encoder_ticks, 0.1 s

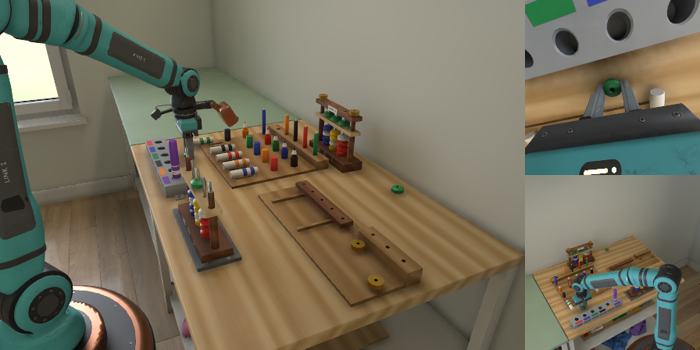R joints -24 0 120 0 60 36, 563 222 773, 0 0 -100, 21 98 0, 29. Base. Camera 135 -838 1258, 49 74 -45, 83 -56 -1
1775,2052,3410,2045,2728,2462,29,0,0,2048

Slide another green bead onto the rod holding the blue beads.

1775,2052,3410,2045,2728,2462,0,0,0,2048
